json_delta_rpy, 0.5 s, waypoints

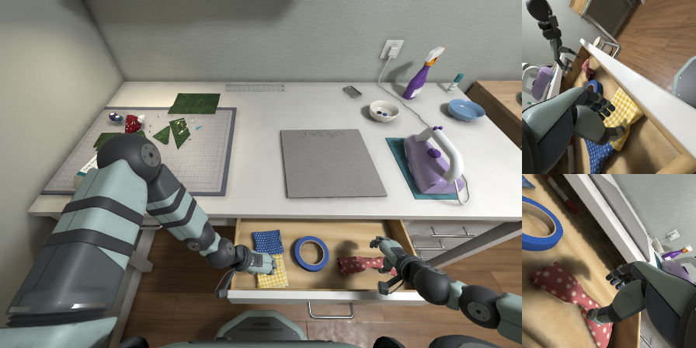R 332 -352 81, 7 -1 -100, 100 2 7, 58, tips 12 4 104, 17 74 105, 3 75 105, -11 75 102. L 302 -2 46, 8 -1 -100, 0 100 -1, 29, tips 12 -19 104, 17 -61 105, 3 -60 105, -10 -61 102. Base. Head 0 52. Camera 128 -2 752, 61 0 -79, 0 -100 0

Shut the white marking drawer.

{"right": {"position": {"x": -5.5, "y": 0.3, "z": 21.5}, "rotation": {"roll": 0.1, "pitch": -5.2, "yaw": 1.2}, "grip": 0.61, "thumb": {"thumb_x": 0.3, "thumb_y": 7.6, "thumb_z": 0.0}, "index": {"index_x": 0.0, "index_y": -5.7, "index_z": 0.0}, "middle": {"middle_x": 0.0, "middle_y": -4.3, "middle_z": 0.0}, "ring": {"ring_x": 0.0, "ring_y": -3.9, "ring_z": 0.0}}, "left": {"position": {"x": 0.2, "y": 10.8, "z": 48.5}, "rotation": {"roll": -1.7, "pitch": 0.1, "yaw": 0.0}, "grip": 0.42, "thumb": {"thumb_x": 0.1, "thumb_y": 1.8, "thumb_z": 0.0}, "index": {"index_x": 0.0, "index_y": -1.4, "index_z": 0.0}, "middle": {"middle_x": 0.0, "middle_y": -1.3, "middle_z": 0.0}, "ring": {"ring_x": 0.0, "ring_y": -1.2, "ring_z": -0.1}}, "base": {"forward": -0.1, "left": 0.0, "turn_left": 0.0}}
